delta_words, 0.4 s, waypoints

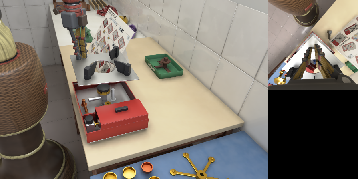R -204 413 808, 4 100 -2, 41 0 91, 11. Base. Camera 632, 3 58 81, 100 -5 0

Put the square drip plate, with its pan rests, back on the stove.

R left 4 down 82 away 2 tipaway 0 close 11 B500500500
